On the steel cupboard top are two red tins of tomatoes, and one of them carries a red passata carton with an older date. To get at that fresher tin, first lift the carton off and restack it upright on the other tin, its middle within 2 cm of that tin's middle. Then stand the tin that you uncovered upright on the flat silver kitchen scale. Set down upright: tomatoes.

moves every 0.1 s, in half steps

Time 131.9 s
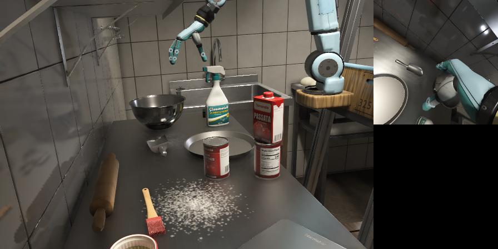C517 R500526534500600500401500488096t515488623i521606624m504606625r487607622l472604602e614436545

R502498500
R509498488500498500500t500503501i500497501m500496500r500496500l500497501
R519500469500496500500t500507501i500493501m500493500r500493500l500495503
R537502440500492500500t500510501i500490501m500490500r500490500l500493504
R552506414500490500500t500506500i500494500m500495500r500495500l500494503
R565508395500486500500t500505500i500496500m500495500r500495500l500498501
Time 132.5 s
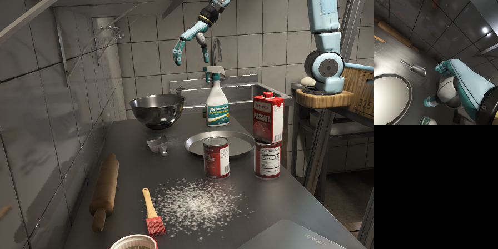C517 R504527527500600500401500485084t515497624i521596625m504597625r488597622l472597606e618436543

R569508383500482500500t500504501m500499500r500496500l500498501
R574508379500478500500t500517501i500491501m500495500
R574510377500474500500t500501500i500498500m500498500l501500500
R576510377500474500500t500508500i500496500m500497500l501499501
R574510377500472500500t500493499i500503499m500499500
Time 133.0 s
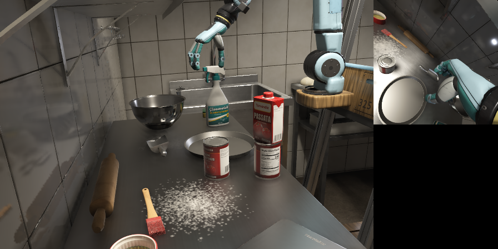C517 R518529503500600500404500471072t515505625i521591626m504594625r488594622l472596607e625435541

R576508377500472500500
R574508377498474500500
R574510377498474500500
R574510377498476500500
R576512377500478500500t500499500
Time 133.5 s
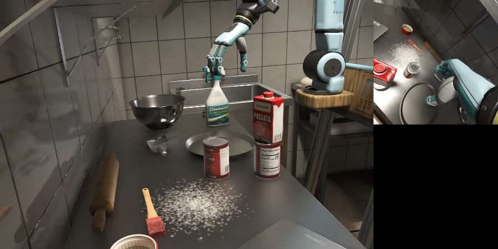C517 R533531479500600500411500454077t515501624i521593625m504593625r488594622l473595607e628435539

R576514377500480500500
R574516381500484500500
R569518385498488500500
R561516401498492500500
R548512420
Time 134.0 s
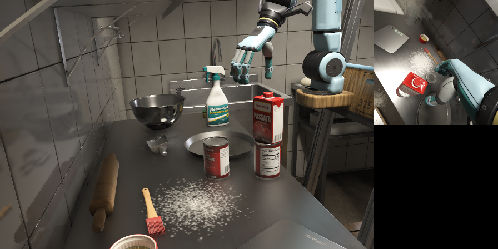C517 R547535456500600500417500445078t515500624i521593625m504593625r488594622l473595607e623436536

R533508445
hold
hold
hold
hold
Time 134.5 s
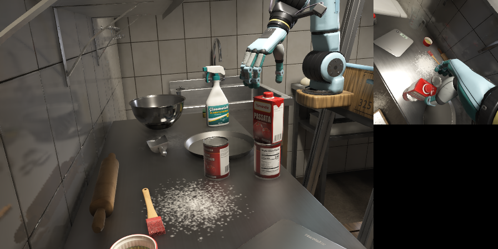C517 R551536449500600500417500444078t515500624i521593625m504593625r488594622l473595607e620436534

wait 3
R502498502
hold
hold
R504500502
R510512510
R513528517
R513552517
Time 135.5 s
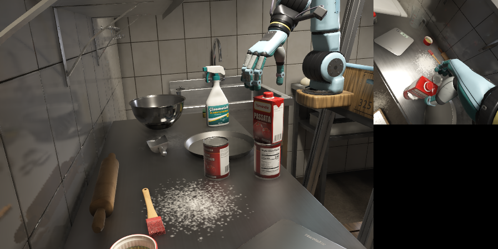C517 R552538451500600500417500444078t515500624i521593625m504593625r488594622l473595607e620436535

R508570510t500502500i500497500m500498500r500498500l500492502
R506576504t500506500i500494500m500495500r500495500l500488502
R506568500t500509500i500491500m500492500r500492500l500486502
R504548500t500511500i500489500m500490500r500490500l500488501
R504532500t500511500i500489500m500489500r500489500l500489500
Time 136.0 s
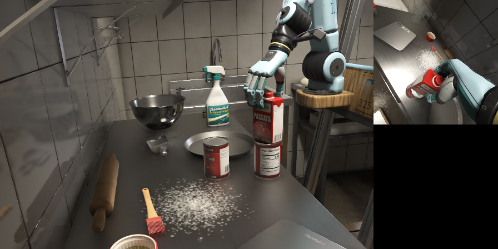C517 R552551452500600500417500444058t515510624i521582625m504584625r488584622l473578609e613437531

Rt500511500i500489500m500488500r500489500l500489500
R502506500t500510500i500489500m500488500r500489500l500495500
Rt500510500i500501500m500488500r500489500l500496500
Rt500502500i500499500m500500499r500495500l500502500
Rt501510498i500496499m500499499
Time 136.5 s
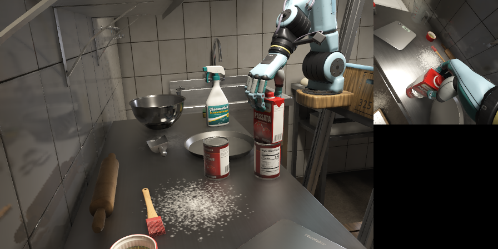C517 R552552451500600500417500444044t516517625i521576625m504575626r487572622l472571609e611438530

Rt501519496i500490499m500497498r500498499
R500496500t501520495i500489498m500494498r500497499
R496476502t500521495i499486498m500491498
R486454503l500497500
R454442506500502500500
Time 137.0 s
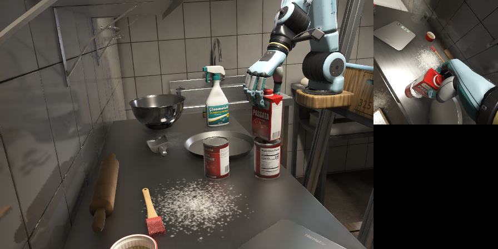C517 R551549452500600500417500444040t516519624i521575626m504574625r487572622l472571609e612437531

R416442508500504500500l500498500
R383460513
R365476514500506500500
R361492516e402526505
R367502516
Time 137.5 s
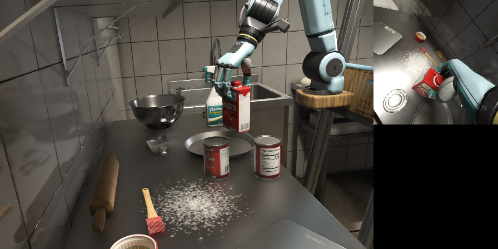C517 R530544453500600500415500447040t516519624i520575626m504574625r487571622l472570609e602439533

R395514513500504502500
R427522511t499521495
R462518506
R484510503
hold
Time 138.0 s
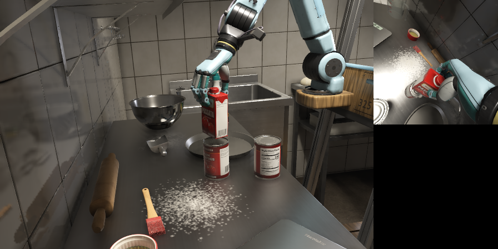C517 R515548455500600500415500448040t515519624i520575626m504574625r487571622l472570609e591444532

hold
hold
hold
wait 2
R504494498
hold
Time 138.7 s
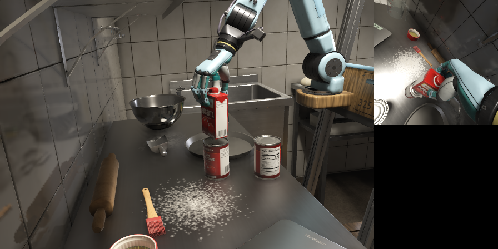C517 R515548455500600500415500448040t515519624i520575626m504574625r487571622l472570609e591444532

Rt498521495
R502494500
hold
hold
R504502502494500496500
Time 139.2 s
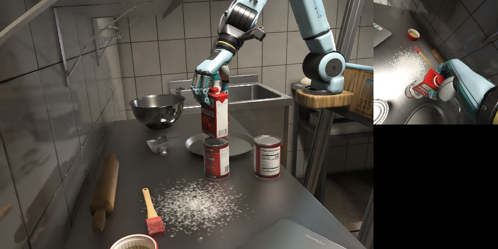C517 R516548455500600500415500448040t514519624i520574626m504574625r487572622l472570609e591444532

R504510504488500493500
R504510504488500493500
hold
hold
Rt501521495
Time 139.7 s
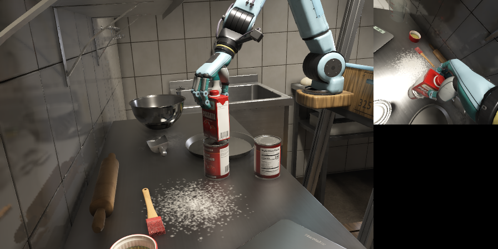C517 R516550455503600495415500448041t513519624i520574626m504574625r487572622l472570609e589444533

hold
hold
R502498502
R502502500
R502506500
R502508500
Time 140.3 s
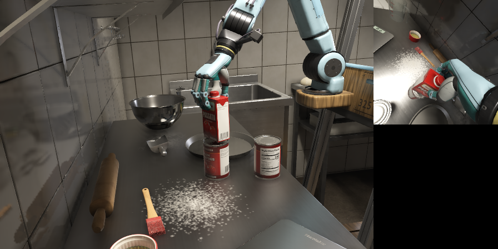C517 R516551455503600495415500448041t514519624i520574626m504574625r487572622l472570609e589444533

R504510500
R502510502
R502512500
R502510500
R502494502
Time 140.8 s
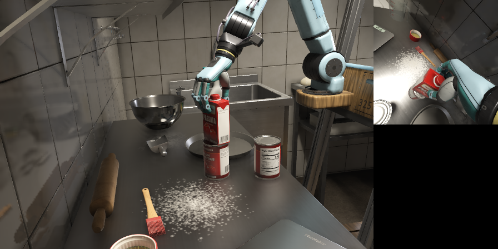C517 R516553455503600494415499448041t514518624i520574626m504574625r487571621l472570609e588445531

hold
Rt501522495
hold
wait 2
R502500500t501512498i500494499m500496499r500499500
R502502500t500501500i500499500m500499500r500499500
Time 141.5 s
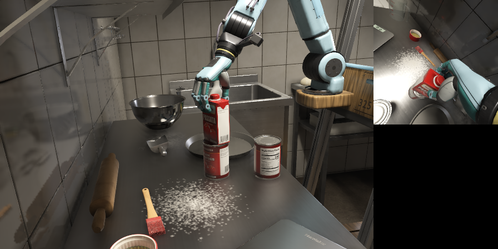C517 R516552455503600495415500448041t514518624i520574626m504574625r487571622l472570609e588444532

Rt500499500i500501500m500501500r500501500
Rl500501500
Rt499500500i500501500m500501500r500502500l500502500
Rt499500500i500501500m500501500r500502500l500503500
Rt499496500i500505500m500505500r500505500l500505500
Rt500493500i500508500m500508500r500510500l500509500
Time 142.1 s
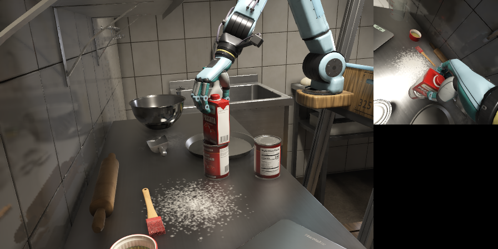C517 R516553455503600495415500448049t514514624i521578626m503578625r487576622l472574609e588445531

Rt501491500i500510500m500510500r500512500l500515500
Rt501494500
Ri500503500
Rl501502500
R502492500t500498500i500502500m501502500r501503500l501502500
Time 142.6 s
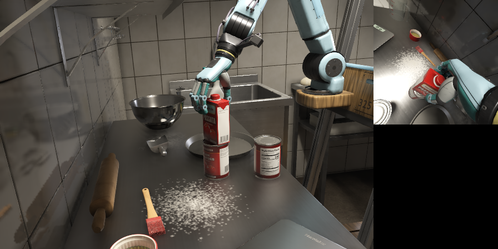C517 R516553455503600495415500448064t515507624i521586626m503586625r487586622l472588609e588445531

R502474500t500495500i500505500m501505500r501506500l500505498
R502448500t500492500i500508500m500508500r500509500l500507497
R500414502t500490500i500510500m500511500r500510500
R514398501t500489500i500511500m500511500r500510500l499512495
R546408496500504500500t500489499i500511499m500511500r500508500l499509496
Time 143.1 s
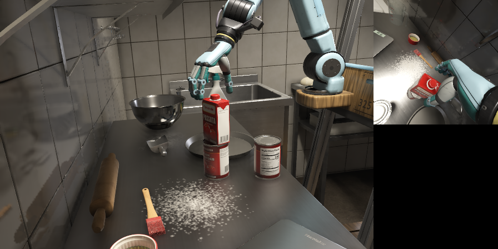C517 R516542455503600495414500448088t515496624i521598626m504598626r487598622l473594607e592443537

R581438490502506500500t500492499m500508500r500507500
R611486485504512500500i500504499r500506500l499506497
R625526486504516500500
R629556486504520502500l500503498
R621576488504520502500
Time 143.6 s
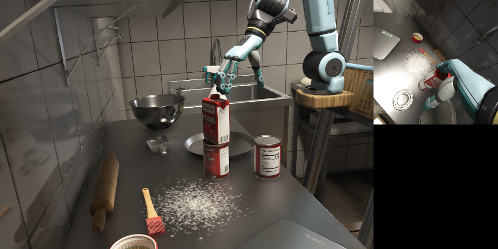C517 R538541453502600497410500457096t515488623i521606624m504606626r487607622l472604602e608438534

R605596489506520502500e498504464
R583612490504518502500e460514454
R556624493504516502500e430526445
R536620494502512502500
R518602497
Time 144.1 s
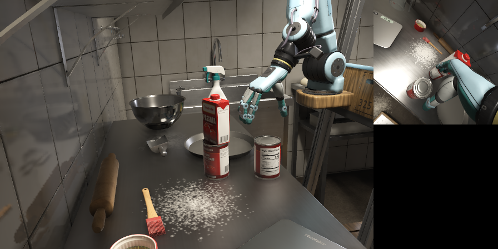C517 R551561452500600500406500466096t515488623i521606624m504606626r487607622l472604602e602441525

R510572498
R504542500
hold
hold
hold
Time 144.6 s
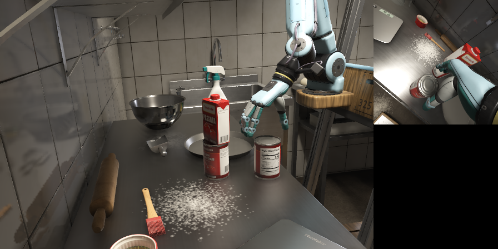C517 R552571451500600500405500468096t515488623i521606624m504606626r487607622l472604602e595444520

hold
R502498500
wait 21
R502502500
R502518500
R502538500t500506501i500495501m500499499r500498500l500499501
R500554500t500509501i500492501m500495499r500495500l500497502
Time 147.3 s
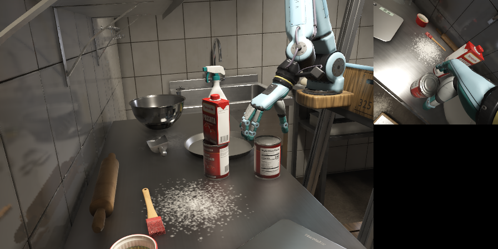C517 R552574451500600500405500468096t515491624i521603625m504605625r487606622l472604602e593445518

R500560500t500512501i500489501m500492500r500492500l500494503
R502548500t500511500i500489500m500490500r500490500l500492504
R502534500t500511500i500489500m500489500r500489500
Rt500511500i500489500m500489500r500489500l500496502
Rt500502500i500489500m500489500r500489500l501495502
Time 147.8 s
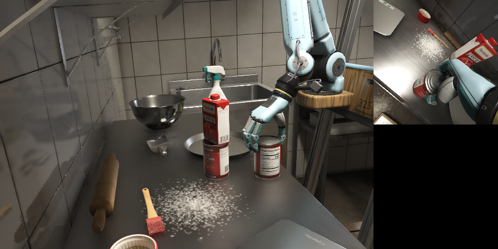C517 R552582451500600499405500468070t514504624i521589625m504590625r488590622l472595607e585450514

Ri500500501m500489500r500489500l501492503
Rt501509500i500497500m500501500r500495500l500491502
Rt501521500i500493500m500501500
Rt501530498i500487500m500498500l500497500
R500496500t501530497i500486499m500494499
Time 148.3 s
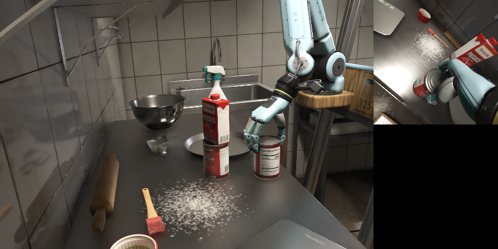C517 R552582451500600500405500468068t515507624i521590625m504590625r488583622l472585609e585450513

R500476500t502527497i499484499
R500452496i499483499m500492499
R497424472500498500500
R495410442500496500500
R490426405500492500500
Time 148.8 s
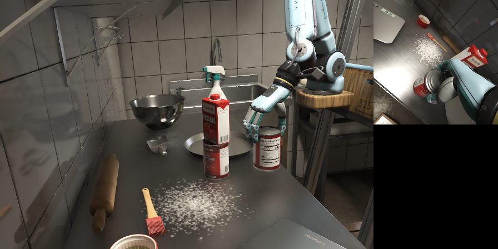C517 R551574448500600500406500467068t515507624i521590625m504590625r488583622l472586609e591447516

R490450379500488500500
R486474363500486500500
R485488357500484500500
R485494353498482500500
R485496353498482500500
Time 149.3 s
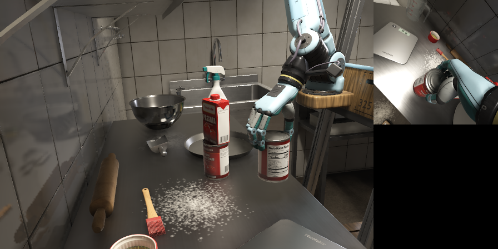C517 R548568419501600500410501457068t515507624i521590625m504590625r488583622l472586609e585453506

R485496353498480500500e447566427
R485496355498480502500e449572426
R485496355498482502500e453576424
R485494355498482502500
R485494353498484500500
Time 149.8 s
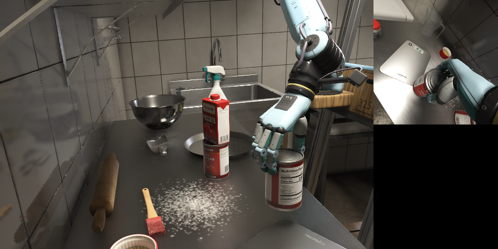C517 R545568389500600500416500446068t515507624i521590625m504590625r488583622l472586609e575467491

R485496355498486500500
R484502361498488500500
R488508371e492602412
R491520401e497588426
R493528434500498502500t500526497m501492500e500570446
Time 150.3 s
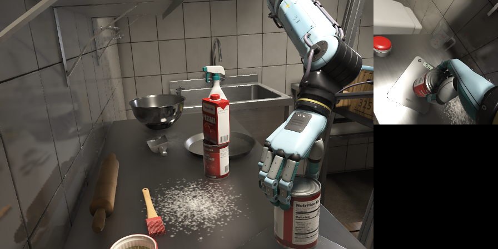C517 R542571364501600500420501440068t515507624i521590625m504590625r488583622l472586609e572486474

R498522466
hold
R500500496
hold
R502494500498500500500
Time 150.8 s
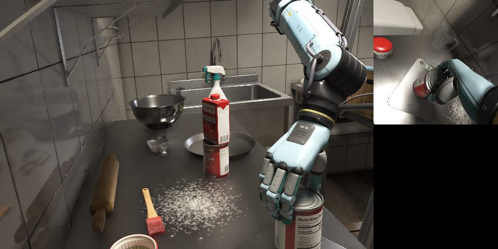C517 R542573361500600500420500440068t514507624i521590625m504590626r488584622l472586609e572492470

R502494502
hold
Rt502525497m500492499
R494496504502500498500
R486500503502500494500
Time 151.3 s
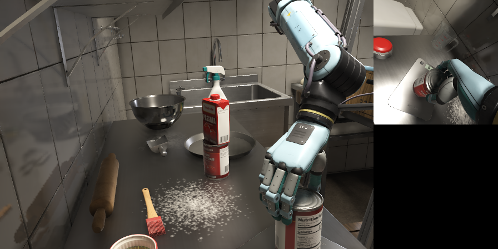C517 R541574361501600500420501440068t514507624i521590625m504590625r488584622l472586609e572492470

R486506503504500492500
R490510504504500492500
R496508502
hold
hold
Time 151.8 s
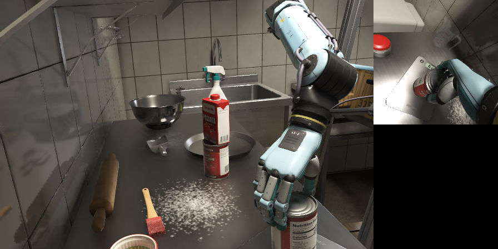C517 R540576361505600503420505440068t514507624i521590625m504590625r488584622l472586609e570495470

Rt503526497
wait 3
R502494504
hold
R500492504
hold
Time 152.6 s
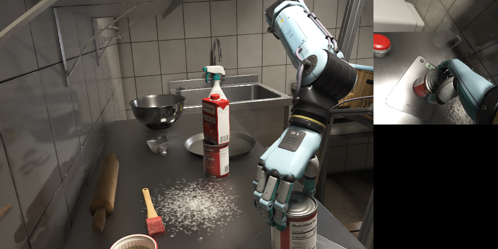C517 R540576361505600503420505440068t515507624i521590625m504590625r488584622l472586609e570495470

hold
hold
hold
R502498502
R502504502
R504508502
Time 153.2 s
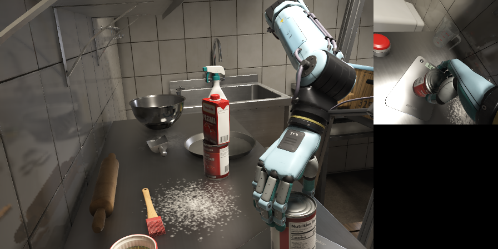C517 R539576361505600503420505440068t515507624i521590625m504590625r488584622l472586609e570495470

R504510502
R502510502
R502494502
hold
hold
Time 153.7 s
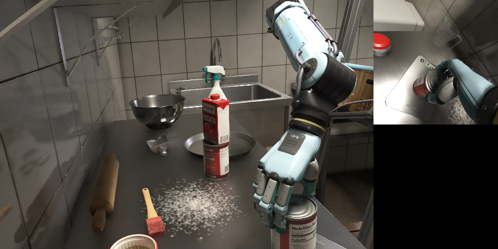C517 R539577361505600502420505440067t515507624i521590625m504589625r488584622l472586609e570496469

hold
Rt500526497i499482500m501493499
hold
R502496502t500522498i499485500m501494499
R502498504t501509500i499494500m500497500
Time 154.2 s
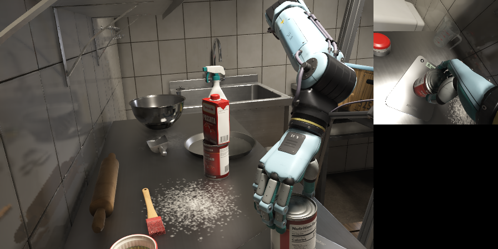C517 R540577361505600502420505440068t514507624i521590625m504590625r488584622l472586609e570496469

R502502504t501500500i500500499m499500500
R500500504t501499500i500501500r500501500l500501500
R500496502m500501500r500502500l500502500
R500492502t500501500i500501500m500502500
R502488502t500499500i500502500m500503500r500503500l500502500
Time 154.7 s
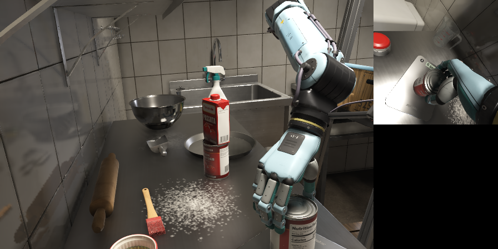C517 R539577361505600502420505440072t515504624i521592625m504591625r487585622l472587609e570495469

R502476502t500494500i500505500m500506500r500507500l500506498
R502460502t500489500i500508500m500509500r500513500l500510496
R506432510t500488499i500509500m500510500r500515500l500512495
R511406521t500490499i500509499m500510500r500513500l500511495
R524396547t500493499r500508500l500508496
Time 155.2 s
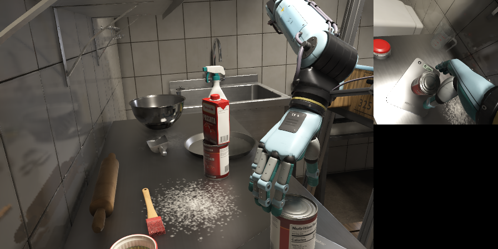C517 R540566363505600502420505440096t515490624i521604625m504604625r487603622l472602604e571491472

R537402572r500505499l500504498e509404572
R544420582
R541438576
R529462555r500501500
R517478531
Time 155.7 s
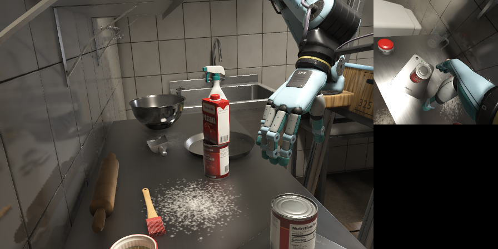C517 R547553376505600502420505440096t515487623i521605624m504606625r487607621l472605602e573474485

R507490514
hold
hold
hold
hold
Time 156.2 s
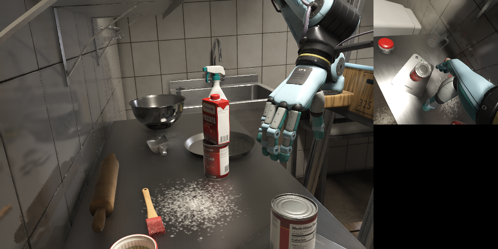C517 R547553377505600502420505440096t515487623i521605624m504606625r487607621l472605602e574472486

hold
hold
hold
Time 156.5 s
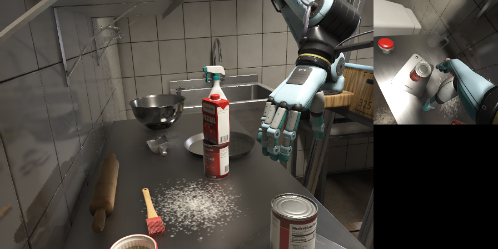C517 R547553377505600503420505440096t515487623i521605624m504606625r487607621l472605602e574472486

R502498502
hold
hold
hold
hold
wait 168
done
